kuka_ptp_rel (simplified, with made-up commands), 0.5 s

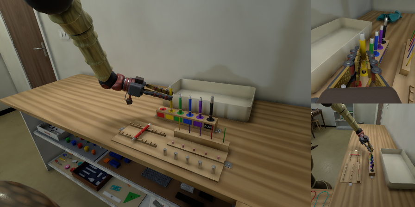R joints -19 60 27 55 -77 74 141, 787 -8 117, 31 -89 -34, -94 -33 0, 11. Torso joints 293. Base. Camera 100 -235 436, 83 35 -44, 36 -93 -7

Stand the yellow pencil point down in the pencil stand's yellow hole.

PTP_REL {A1 0.00, A2 3.64, A3 -0.13, A4 -2.60, A5 -0.27, A6 -0.20, A7 0.94}
GRIP(0.2)
